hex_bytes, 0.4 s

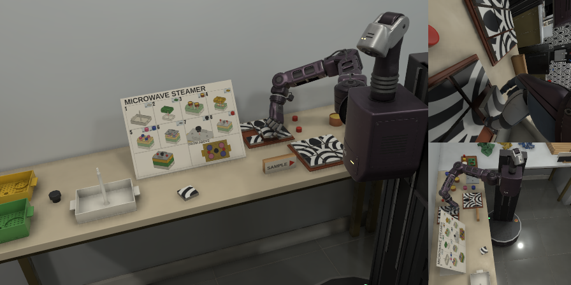R 155 810 1444, -54 84 3, 23 17 -96, 34, tips 13 7 105, 13 69 105, 6 38 52, -9 35 47, -18 35 43. Base. Camera 853, -4 50 86, 100 8 0

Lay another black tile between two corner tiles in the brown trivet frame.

84C826879800800800C3381780180B8008008008008008008048157F6800800800800800800
